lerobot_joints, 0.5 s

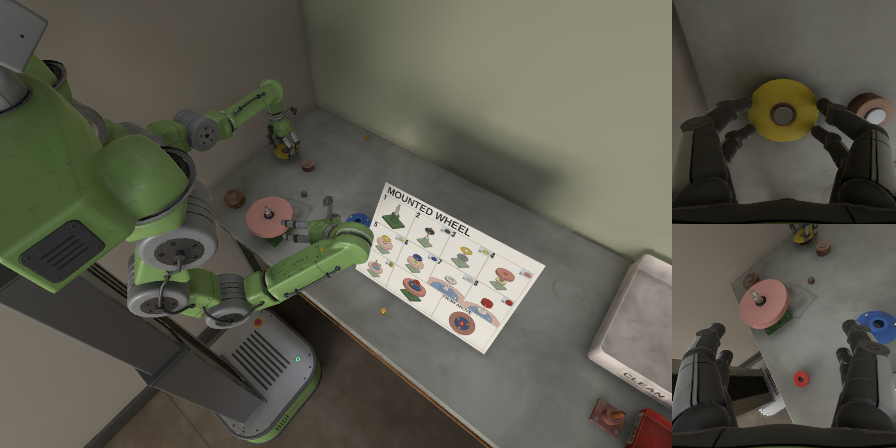R joints 32 -35 49 96 165 161 139, 363 -153 189, 17 76 -63, 82 -46 -33, 126, tips 18 -74 147, 18 74 147, -18 74 147, -18 -74 147. L joints 6 34 21 29 31 -100 114, 630 259 36, 0 0 -100, -1 -100 0, 71, tips 19 44 146, 18 -43 146, -18 -43 146, -18 43 146. Torso joints 829. Base. Camera 21 -627 1017, 38 42 -82, 65 -76 -8
{"right_j1.pos": 31.8, "right_j2.pos": -34.5, "right_j3.pos": 48.8, "right_j4.pos": 96.5, "right_j5.pos": 164.6, "right_j6.pos": 161.1, "right_j7.pos": 139.1, "right_grip.pos": 100, "right_thumb_x.pos": 18.4, "right_thumb_y.pos": -73.8, "right_thumb_z.pos": 146.7, "right_index_x.pos": 18.4, "right_index_y.pos": 73.6, "right_index_z.pos": 146.7, "right_middle_x.pos": -18.4, "right_middle_y.pos": 73.6, "right_middle_z.pos": 146.7, "right_ring_x.pos": -18.4, "right_ring_y.pos": -73.6, "right_ring_z.pos": 146.7, "left_j1.pos": 6.5, "left_j2.pos": 33.6, "left_j3.pos": 21.3, "left_j4.pos": 28.9, "left_j5.pos": 31.1, "left_j6.pos": -100.4, "left_j7.pos": 114.1, "left_grip.pos": 56, "left_thumb_x.pos": 18.7, "left_thumb_y.pos": 43.6, "left_thumb_z.pos": 146.2, "left_index_x.pos": 18.4, "left_index_y.pos": -43.3, "left_index_z.pos": 146.4, "left_middle_x.pos": -18.4, "left_middle_y.pos": -43.5, "left_middle_z.pos": 146.3, "left_ring_x.pos": -18.4, "left_ring_y.pos": 42.6, "left_ring_z.pos": 146.1, "t1.pos": 829.4, "forward.pos": 0.0, "left.pos": 0.0, "turn_left.pos": 0.0}

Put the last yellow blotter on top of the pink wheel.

{"right_j1.pos": 31.8, "right_j2.pos": -34.5, "right_j3.pos": 48.8, "right_j4.pos": 96.5, "right_j5.pos": 164.6, "right_j6.pos": 161.1, "right_j7.pos": 139.0, "right_grip.pos": 100, "right_thumb_x.pos": 18.4, "right_thumb_y.pos": -73.8, "right_thumb_z.pos": 146.7, "right_index_x.pos": 18.4, "right_index_y.pos": 73.6, "right_index_z.pos": 146.7, "right_middle_x.pos": -18.4, "right_middle_y.pos": 73.6, "right_middle_z.pos": 146.7, "right_ring_x.pos": -18.4, "right_ring_y.pos": -73.6, "right_ring_z.pos": 146.7, "left_j1.pos": 6.5, "left_j2.pos": 33.1, "left_j3.pos": 21.7, "left_j4.pos": 29.2, "left_j5.pos": 31.2, "left_j6.pos": -100.6, "left_j7.pos": 114.2, "left_grip.pos": 48, "left_thumb_x.pos": 18.7, "left_thumb_y.pos": 37.6, "left_thumb_z.pos": 146.2, "left_index_x.pos": 18.4, "left_index_y.pos": -39.3, "left_index_z.pos": 146.4, "left_middle_x.pos": -18.4, "left_middle_y.pos": -39.5, "left_middle_z.pos": 146.3, "left_ring_x.pos": -18.4, "left_ring_y.pos": 39.6, "left_ring_z.pos": 146.1, "t1.pos": 829.4, "forward.pos": 0.2, "left.pos": 0.0, "turn_left.pos": 0.0}
